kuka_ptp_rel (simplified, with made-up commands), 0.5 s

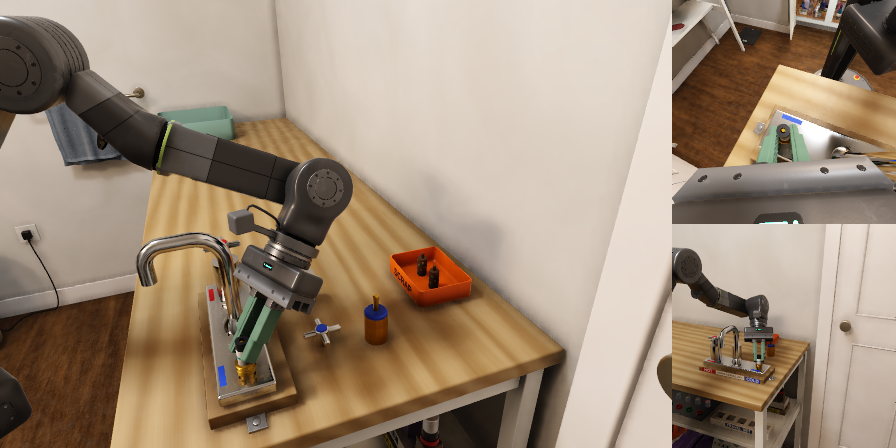R joints 49 57 56 -23 100 -33, 306 -504 892, -63 14 -77, 22 98 0, 15. Torso joints 377. Camera 22 -834 1262, 76 49 -44, 52 -85 -5

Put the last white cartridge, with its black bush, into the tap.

PTP_REL {A1 -0.02, A2 0.05, A3 0.07, A4 0.01, A5 0.06, A6 -0.02}
GRIP(30.5)
